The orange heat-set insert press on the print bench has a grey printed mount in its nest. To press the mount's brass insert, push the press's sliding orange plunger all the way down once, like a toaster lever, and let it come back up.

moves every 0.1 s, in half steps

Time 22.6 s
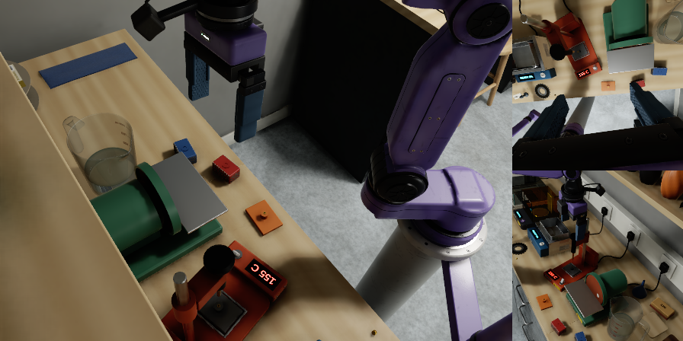C553 R493599347498599485439511578094e560555350

R500500500500500500460
R507504494499498504460
R515508482498496512460
R526514469496494522500
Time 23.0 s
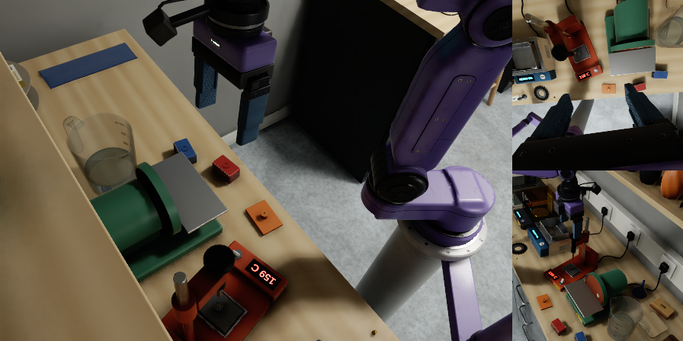C553 R495601344492598484436507577064e564555349

R534520459495492530460
R536524454494492532460
R536526449494492532460
R532528450494490534500
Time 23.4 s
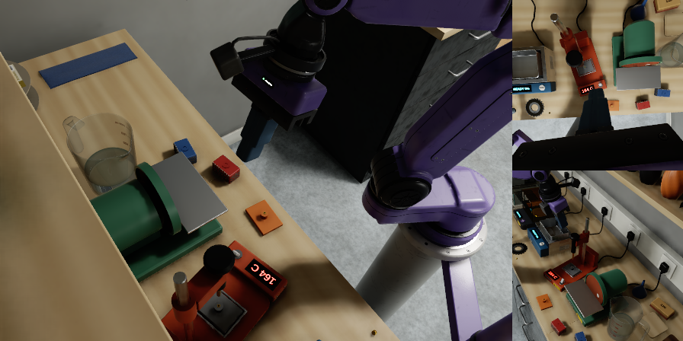C553 R503606334469593479431494573000e585558347

R528532448494490534500
R521536448494492532500
R513540449494490532500
R498540454493490530500
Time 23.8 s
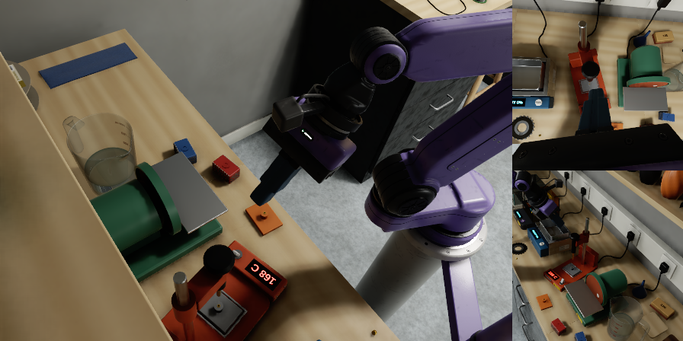C553 R506615322449581472430479568000e601565348

R486538463494492528500
R483532472496494522500
R483522483496496516500
R488512491496498509500
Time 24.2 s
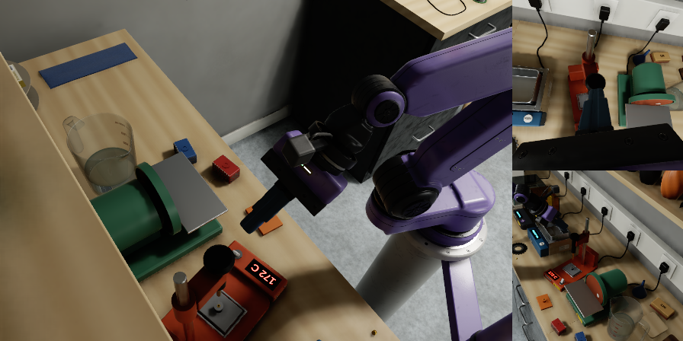C553 R503621317439572467431471566000e602566351

hold
hold
hold
hold
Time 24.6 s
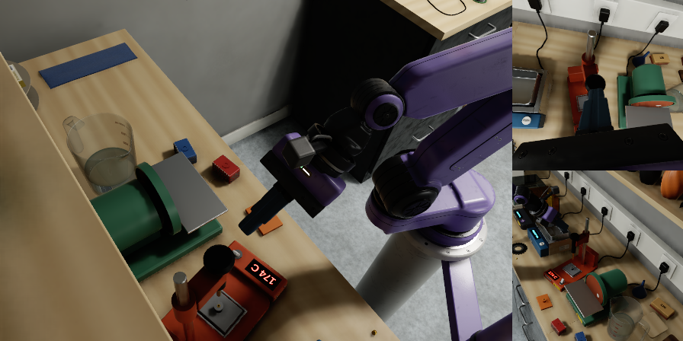C553 R502621317438571467431471566000e602566351

Re505500481
Re506500466
Re507498464
Re504498465
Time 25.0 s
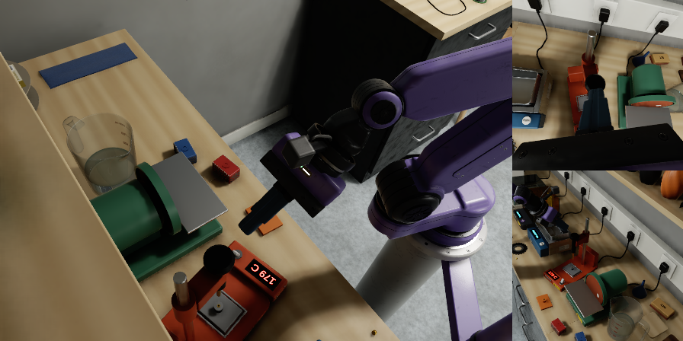C553 R502621317438571467431471566000e603566346

Re504498465
Re503498465
Re503496465
Re500496466
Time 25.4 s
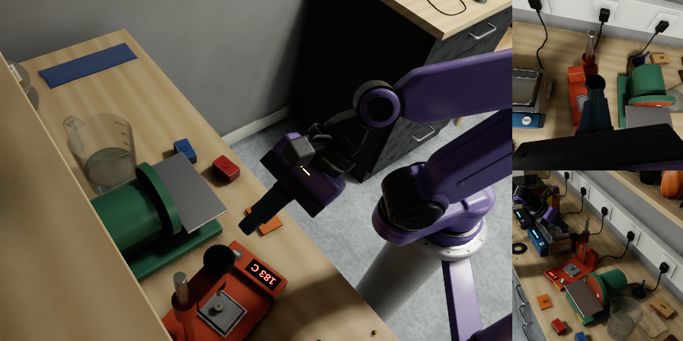C553 R502621317438571467431471566000e603565338

Re500496466
Re498494465
Re497494467
Re495494468
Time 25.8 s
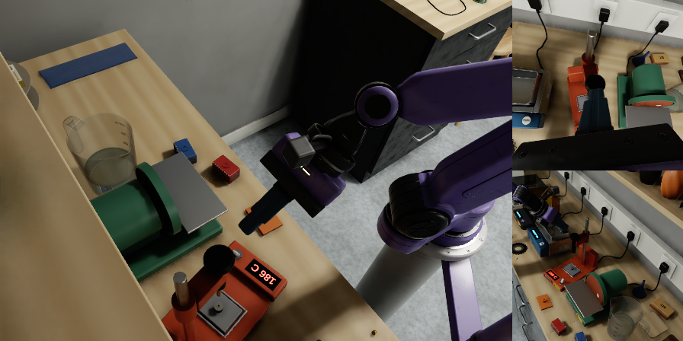C553 R502621317438571467431471566000e603564331

Re495492468
Re494492470
Re494492470
Re493490472
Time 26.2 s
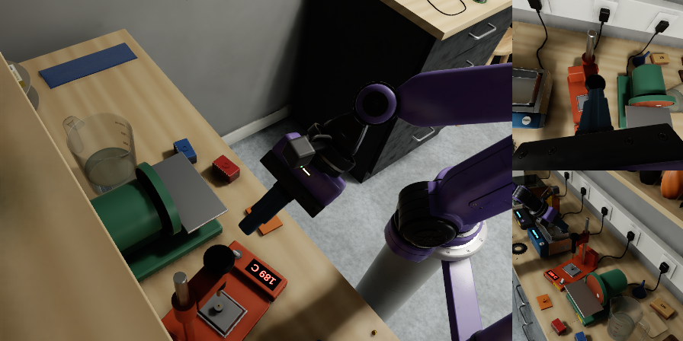C553 R502621317438571467431471566000e602562324

R496500499e491490479
R488502493e483488494
R475506486
R465514480
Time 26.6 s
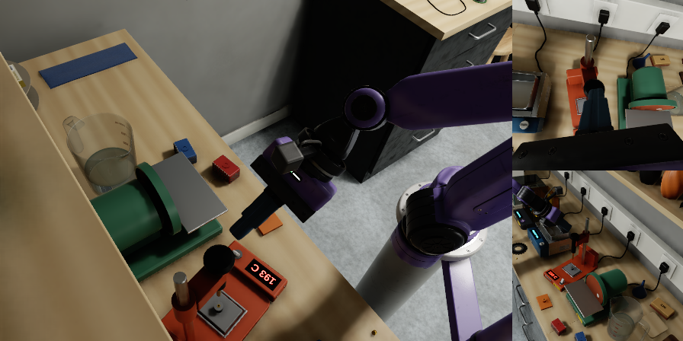C553 R498622315438571467431471566000e598560322

R462520477
R467528481
R473534486
R486528493
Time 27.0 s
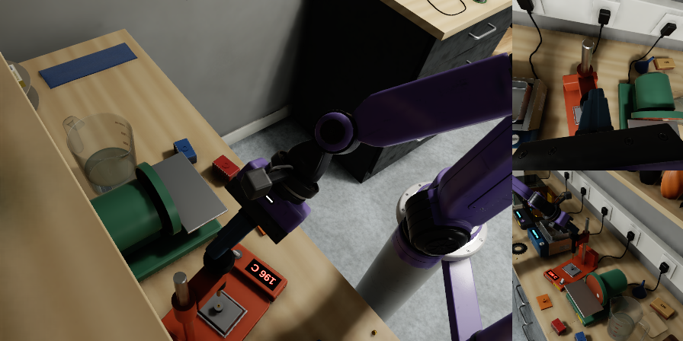C553 R492628311438571467431471566000e587557326

R496518499
R500512500
R500514500
R500514500
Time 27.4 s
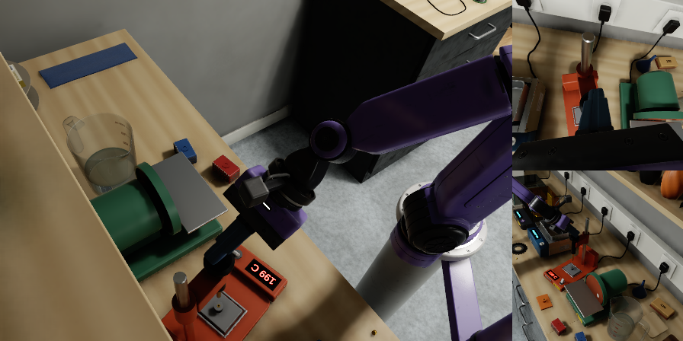C553 R491631311438571467431471566000e585556327

R500514500
R500514500
R500516500
R500516500
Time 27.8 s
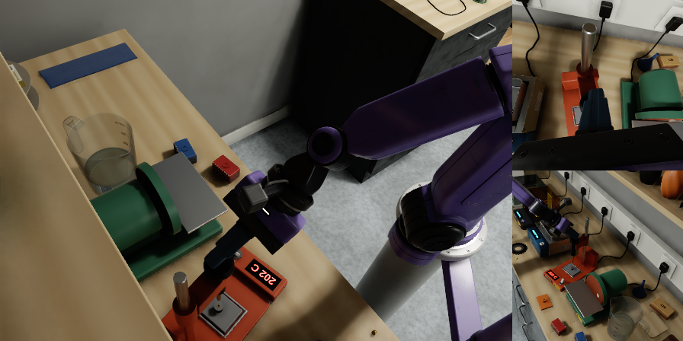C553 R491634311438571467431471566000e583556328

R500514500
R500514500
R500514500
R500514500
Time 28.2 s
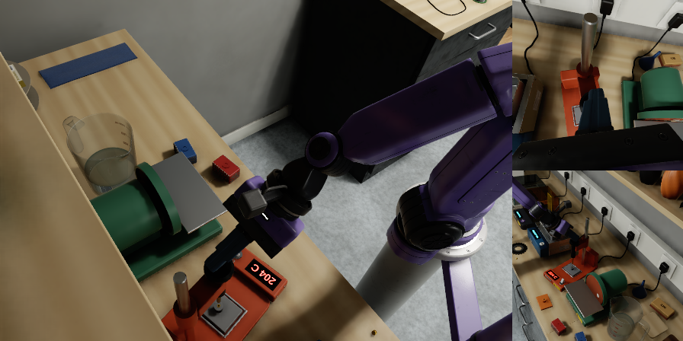C553 R491637311438571467431471566000e581556328

R500514500
R500514500e488498491
R500512500e489498489
R500512500e490498492
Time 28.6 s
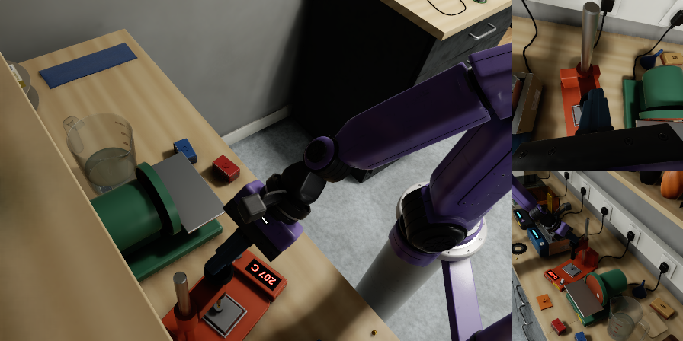C553 R491640311438571467431471566000e578555327

R500512500
R500510500
R500508500
R500510500
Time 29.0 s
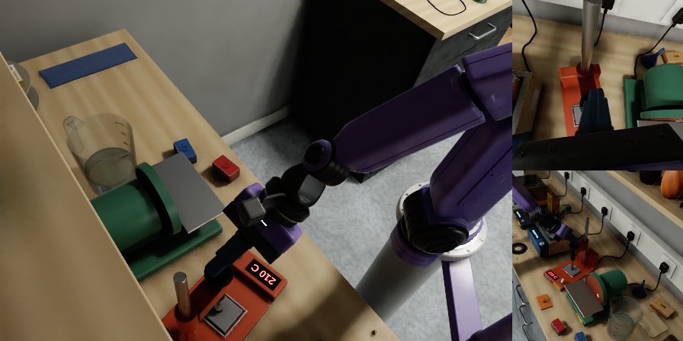C553 R491641311438571467431471566000e577555327

R500510500
R500508500
R500508500
R500510500
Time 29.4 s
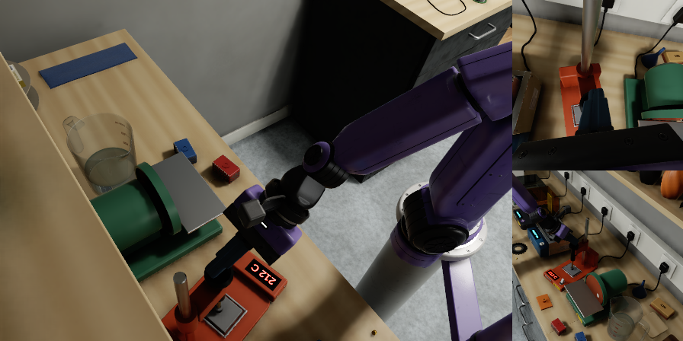C553 R491642311438571467431470566000e576555327

R500510500
R500512500
R500514500e486500491
hold
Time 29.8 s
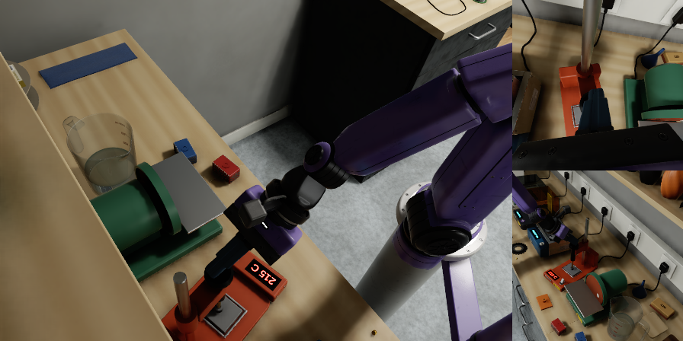C553 R491642311437570466431470566000e575555326

hold
R500512500
R500502500
R500488500
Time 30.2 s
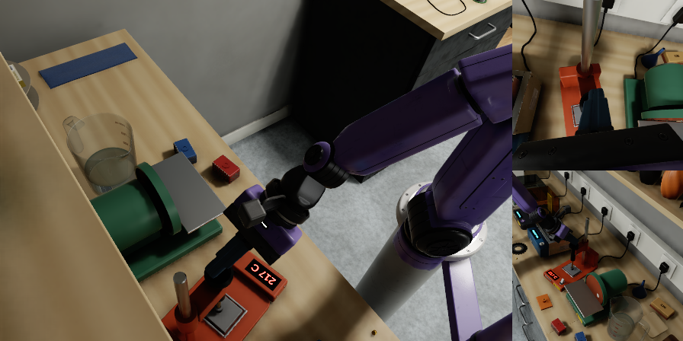C553 R491642311438571467431470566000e576555326

R500468500
R500454500
R500448500
R500448500
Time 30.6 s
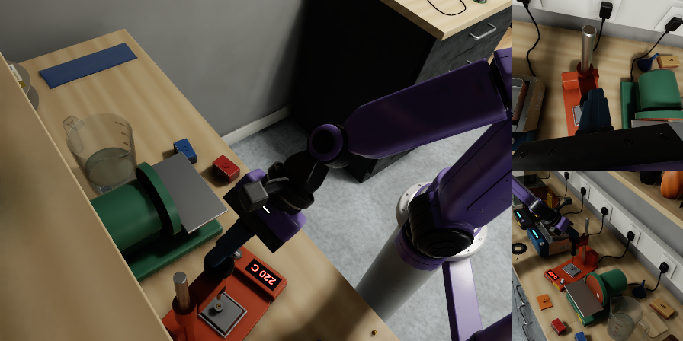C553 R492632311438571467431471566000e583556325

R502450501e535506498
R506456502
R504474501
hold
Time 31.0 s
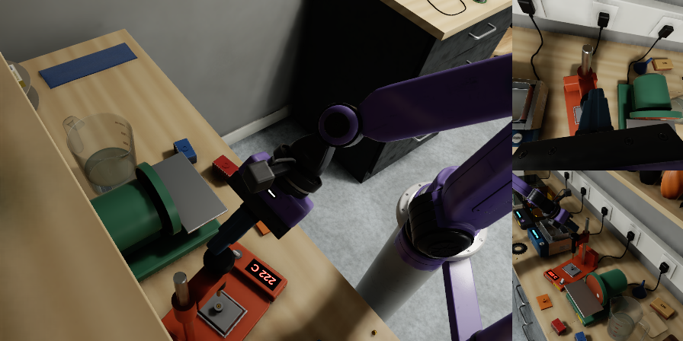C553 R492625311438571467431471566000e589557324

R500498500
hold
R502498501502500501540
R512490507502500501540
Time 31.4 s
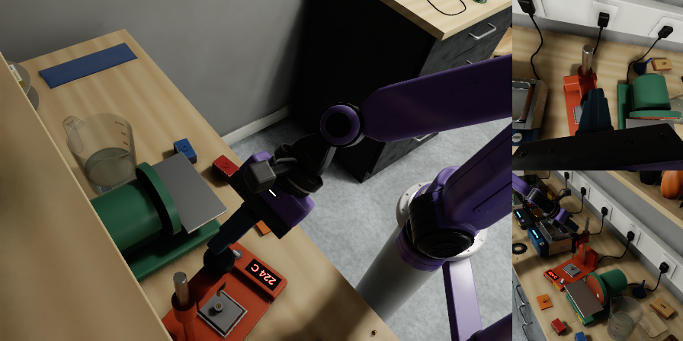C553 R493624312438571467431470566000e589557324

R527478514500500500540
R540466524498500499540
R550458527500500500540
R555454529500500500540
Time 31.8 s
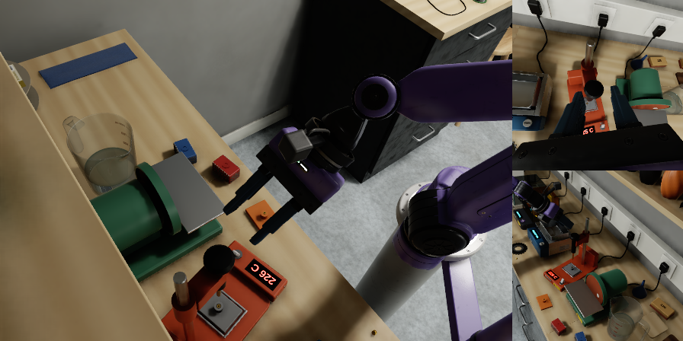C553 R502616317438571467431470566054e600561320

R552456528500500500540
R539466521500500500536
R525478514
R511490506
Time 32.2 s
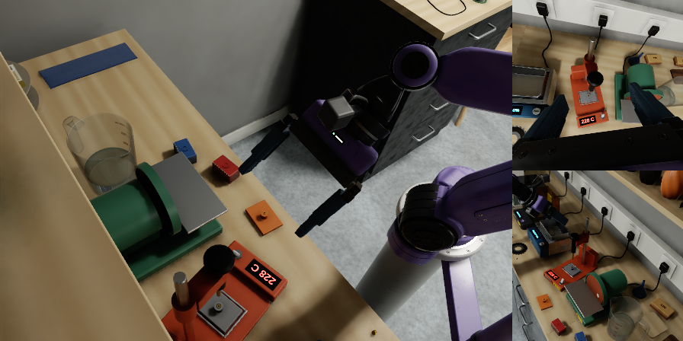C553 R510610321438571467431470566094e607567313

hold
R500500500
hold
hold
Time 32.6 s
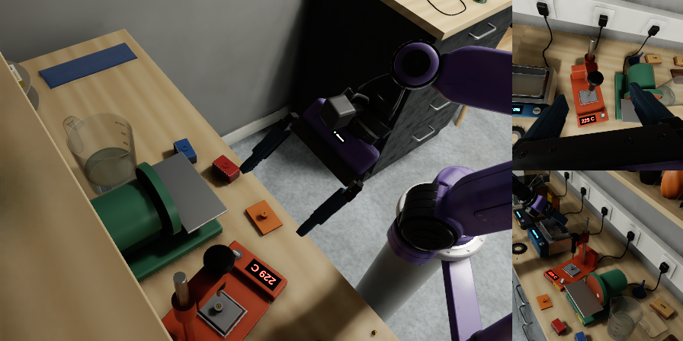C553 R510609321438571467431470566094e607567313

hold
hold
hold
hold
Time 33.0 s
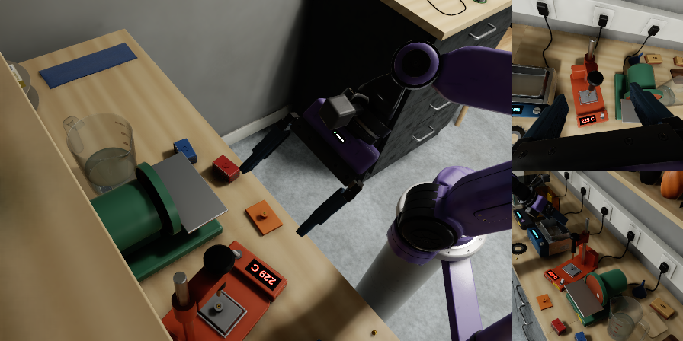C553 R510609321438571467431470566094e607567313

hold
hold
hold
hold
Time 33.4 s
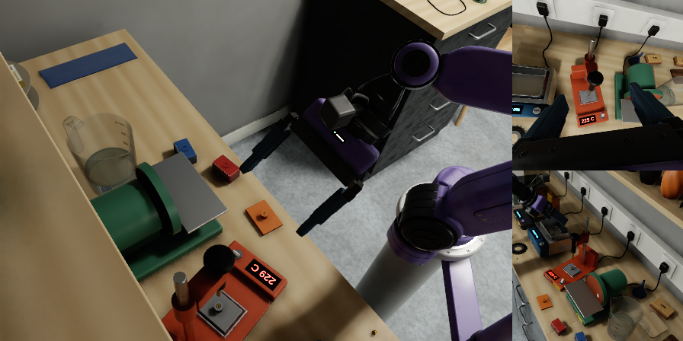C553 R510609321438571467431470566094e607567313

done
